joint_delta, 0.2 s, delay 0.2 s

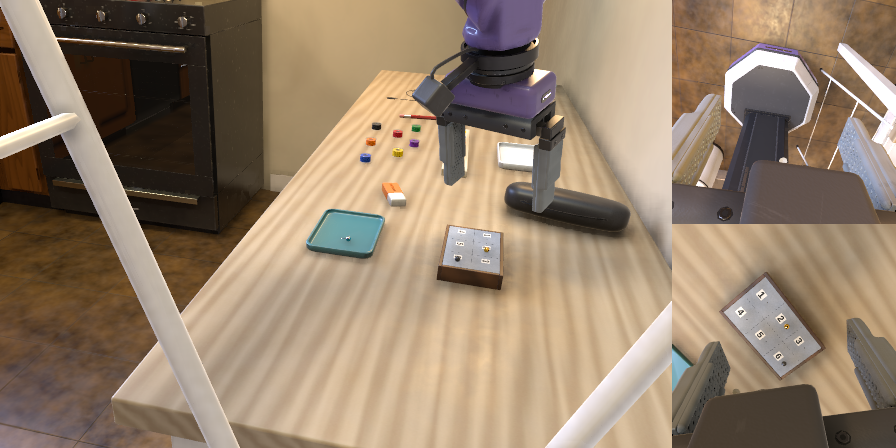R joints 108 0 -63 74 91 -69 -20, 550 -582 102, 20 -14 -97, -50 -87 2, 94. L joints 146 9 54 97 -9 -84 84, 424 -4 264, 0 0 -100, 0 -100 0, 94. Torso joints 710. Camera -55 -533 325, 88 18 -43, 22 -97 4

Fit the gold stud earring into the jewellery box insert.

R506499498501496494504500
